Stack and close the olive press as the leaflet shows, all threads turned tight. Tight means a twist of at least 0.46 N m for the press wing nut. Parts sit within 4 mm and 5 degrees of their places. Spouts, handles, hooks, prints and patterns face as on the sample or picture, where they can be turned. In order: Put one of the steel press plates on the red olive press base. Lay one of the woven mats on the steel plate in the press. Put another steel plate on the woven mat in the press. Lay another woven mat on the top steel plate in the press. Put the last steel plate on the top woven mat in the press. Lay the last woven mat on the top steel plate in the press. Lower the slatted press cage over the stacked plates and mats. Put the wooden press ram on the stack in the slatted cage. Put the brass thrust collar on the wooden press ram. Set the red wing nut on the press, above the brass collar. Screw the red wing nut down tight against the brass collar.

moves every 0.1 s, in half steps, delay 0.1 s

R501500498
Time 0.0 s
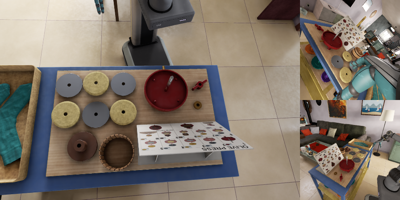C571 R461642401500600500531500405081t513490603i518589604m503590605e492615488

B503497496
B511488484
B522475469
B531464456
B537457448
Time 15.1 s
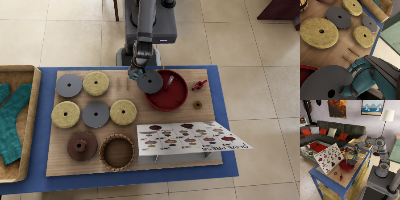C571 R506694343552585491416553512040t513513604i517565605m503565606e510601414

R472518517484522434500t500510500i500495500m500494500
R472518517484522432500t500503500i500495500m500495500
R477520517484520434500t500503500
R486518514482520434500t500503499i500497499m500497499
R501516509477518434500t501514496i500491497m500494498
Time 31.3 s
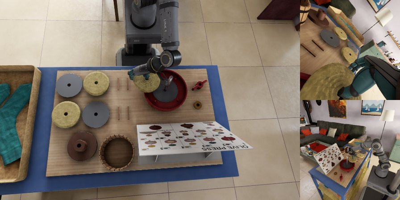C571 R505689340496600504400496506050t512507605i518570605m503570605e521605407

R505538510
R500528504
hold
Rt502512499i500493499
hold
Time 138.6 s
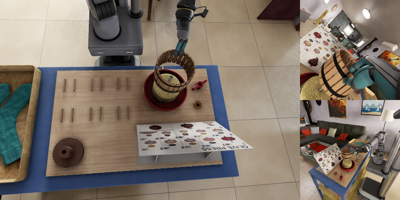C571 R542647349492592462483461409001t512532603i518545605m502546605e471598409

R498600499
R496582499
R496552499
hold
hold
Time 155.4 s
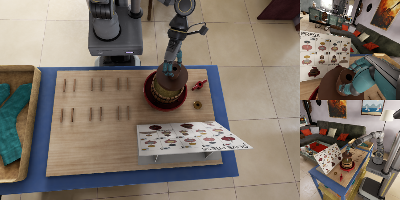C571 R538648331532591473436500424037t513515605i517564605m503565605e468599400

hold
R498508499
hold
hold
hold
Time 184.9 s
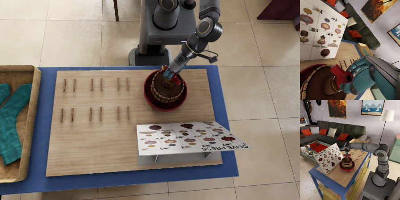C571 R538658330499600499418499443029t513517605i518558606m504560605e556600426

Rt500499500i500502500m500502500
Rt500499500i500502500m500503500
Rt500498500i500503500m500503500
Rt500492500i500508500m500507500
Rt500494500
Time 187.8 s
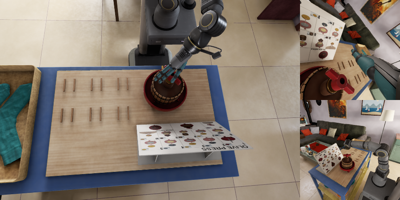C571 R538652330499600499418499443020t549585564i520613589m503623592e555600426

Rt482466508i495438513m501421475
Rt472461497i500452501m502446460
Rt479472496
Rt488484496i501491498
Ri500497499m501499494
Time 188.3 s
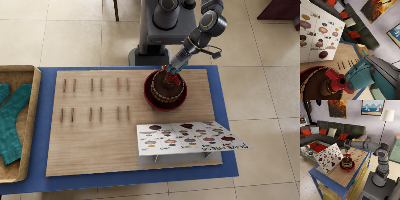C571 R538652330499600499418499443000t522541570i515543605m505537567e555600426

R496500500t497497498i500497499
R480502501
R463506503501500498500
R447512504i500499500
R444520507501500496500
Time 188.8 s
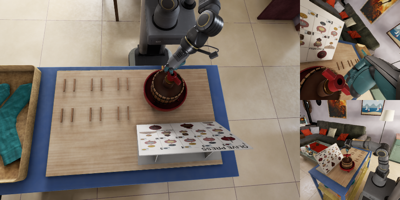C571 R533653331499600500418499443000t518537568i515540604m506537562e553599427

R457530506i499500500
R477536504i500501500e489498500
R495528513i500501500
R506516524
R516504538500502500500i500501501
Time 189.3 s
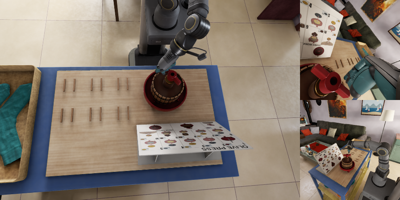C571 R529658333500600500418500443000t518537568i515538604m506537562e548598428

R527502542
R546502538
R562502527
R574502506
R577500482i500498499e615504489
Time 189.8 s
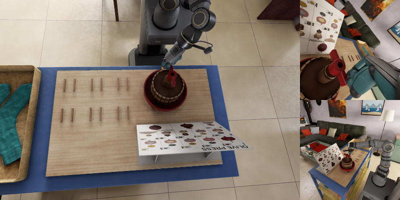C571 R536658340500600500417500444000t518537568i514543605m506537562e534597431

R564500453500502500500e656516475
R545500431i500497499e648532457
R513502419i500497499e608538438
R481506418i500497499e564538432
R450504433i500498500e526526441
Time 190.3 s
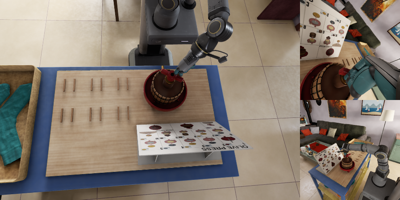C571 R546658330500600500417500445000t518537568i515539604m506537562e559601426

R431504455i500499500e501514458
R422502486500502500500e482498485
R420500515
R432500545
R452500566i499502501
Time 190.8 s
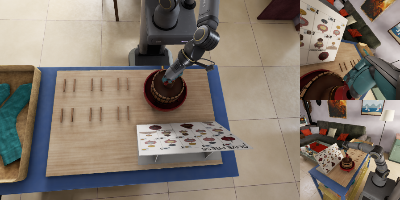C571 R533659324500600500416500445000t518537568i515536603m506537562e561604418

R484500577i499503501
R511502579501502498500i499503501
R540506564i499503501e369482543
R561508544i499503501
R574504512
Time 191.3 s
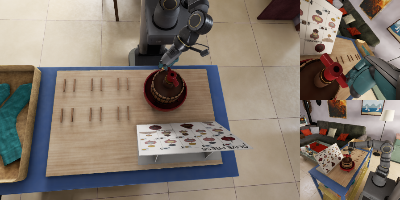C571 R534660339501600500416501446000t518537568i514542605m506537562e537597431

R581500487i500499500
R569498457499502502500e643518476
R549500435
R518502421i500497499
R489506419i500497499
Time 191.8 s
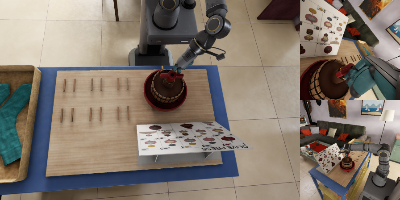C571 R546659334500600500415499447000t518537568i514542605m506537562e555599428

R457504431501500498500i500498499
R435504451i500499499
R420502479i500501500
R418502508
R429500538500502500500i499505502e457474535
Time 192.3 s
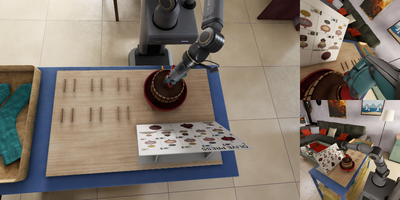C571 R537660323500600500415500447000t518537568i515535602m506537562e563605417

R449500562
R479500575i499505502
R505502579500502500500i499505502
R535504566i499505501
R557506549i499503500
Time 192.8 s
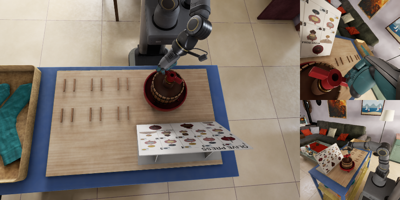C571 R531660337500600499415500448000t518537568i514544605m506537562e546597430

R573506523e492498505
R579502495i501494498e586508498
R573498465500502500500i501491497e643522482
R556500440i502489497e635536458
R525504422i502490497e600542437
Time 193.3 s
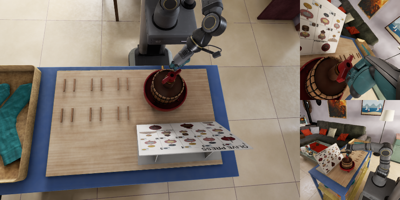C571 R545660336500600500414500449000t518537568i514541604m506537562e557600429

R496506418500500500500i501492497e563540427
R463506427
R444504443500500500500i500498499
R450502467
R469500484
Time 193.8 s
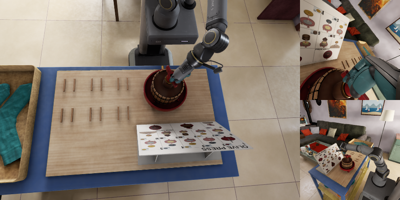C571 R540661323500600500414500449000t518537568i516530600m506537562e565606416

R487500495
Ri500502501
R496500499i499503501
hold
R484500503i499504502
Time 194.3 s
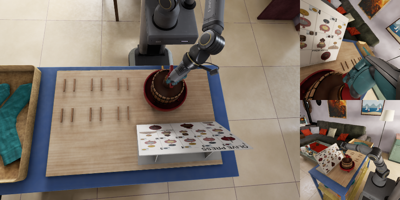C571 R539661322500600500414500449000t518537568i516530599m506537562e564606416

R458502510i499504502
R439502527500502500500i499504502
R437502549i499504502
R458500568e447462562
R485500580500502500500e427460576
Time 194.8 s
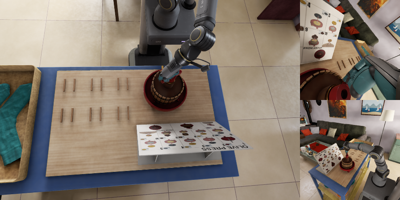C571 R531661327500600500413500450000t518537568i516533601m506537562e561604418

R514502578e409464569
R542506566i500499500e390476549
R564506541i500499499e440488523
R578504514i500497499e524504505
R577502488e588514492
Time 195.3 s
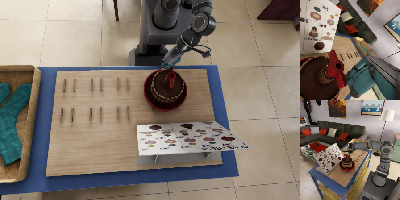C571 R536661340500600499413500451000t518537568i515537603m506537562e544597431

R565500468
R545502459501502498500i501494497
R527504457
R515494465
R505478481
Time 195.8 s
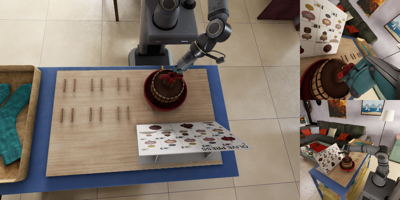C571 R547662334500600500412500452000t518537568i516533601m506537562e561601427

R490468492500498500500
R467466492i500501501
R451476488i499506503
R447484483i499507503
R458492487
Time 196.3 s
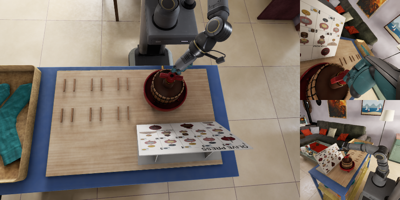C571 R542656331500600500413500451000t518537568i516535603m506537562e561602425

R476496491i499503502
hold
hold
R498500499
hold
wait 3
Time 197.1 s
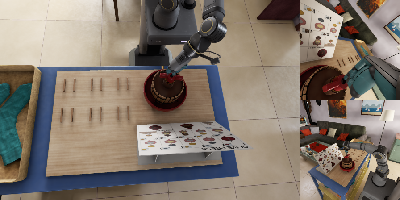C571 R538655330500600500413500451000t518537568i515539604m506537562e560602424

R498498499
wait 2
Rt500501502i499504502m500500501
R498500499t500500512i499516504m499501510
Rt498486531i500529504m498509527
Rt496462534i502541500m498533539
Rt496454522i504535496m499550531
Rt497466507m500538516
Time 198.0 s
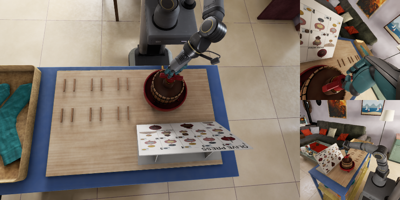C571 R538655330500600500413500451036t515516603i515574608m503554598e560602424

Rt499483498m500522501
Rt500494498m500510499
hold
Rt500499500
R498504499500498500500t499506502i500497500m500493501
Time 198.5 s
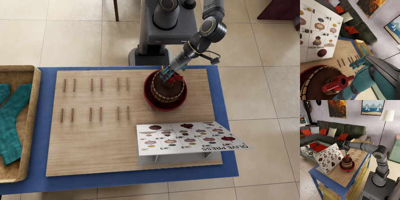C571 R538655330500600500413500451081t513490603i517585605m503588605e560602424

R498510499500492500500i500492500m500488500
R498516499500486500500t500507501m500494500e482492508
R500520500500482500500t500505500i501499499m500495500
R500520500500484500500i501500499
R500522500500488500500t500503500
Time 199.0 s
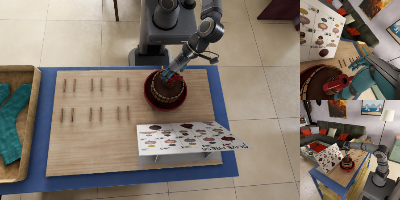C571 R538658330500600500417500445068t513498605i518578606m503579605e558601425

R500520500500492500500t500503501i500498500
R498522499t501515501i499491501m500494500
R498518499500506500500t500501500i500499500m500499500
R496510499500522500500t500509500i500494500m500497500
R499504497500544500500t500494499i500505499m500503500
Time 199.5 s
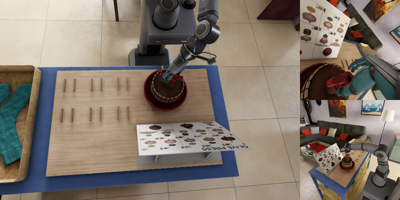C571 R538662330500600500418500442055t513506606i518573606m503575605e559601424

R497500497500564500500t500495499
R497500497500576500500e558546440
R496500499500582500500
R496500499500584500500
R496500499500584500500
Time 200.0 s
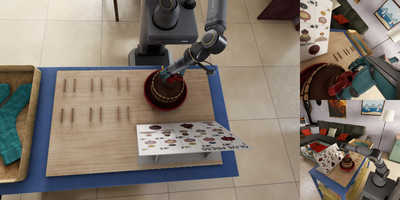C571 R538662330500600499401500486063t512502605i518577605m504578605e570610413

R496502499501578498500
R496502499501566498500t502499500
R496500500501556498500e490536447
R496500500500550500500
R497500501500542500500
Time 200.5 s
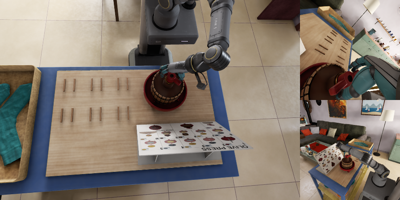C571 R537663330500600500407500536064t512501605i518577605m504578605e571620400

R498500499500528500500t502500500
Rm500499499
Rt503500500
hold
hold
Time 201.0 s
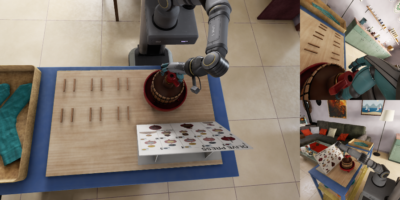C571 R537663330500600500414500551064t513501604i518577605m504578605e570622397

Rm499499500
R498498499500496500500
R498498499500488500500m499499501
R498500499500476500500
R500500500500464500500t501500500
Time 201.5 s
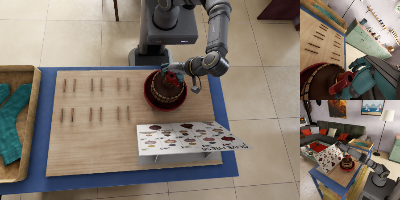C571 R537663330500600499412500547064t514501605i518577605m503577605e571621398

R500494500500458500500m501500500e505468538
R500484500500458500500t499500500m501501500
R500472500500468500500t498500500
R500460500500480500500
R498460499
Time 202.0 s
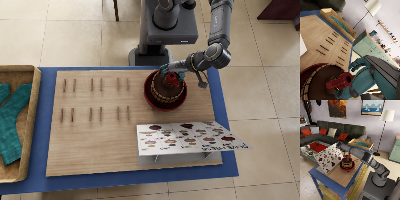C571 R538660330500600500403500522064t513501605i518577605m504577605e571615405

R498472499
hold
hold
hold
R500500500500490500500
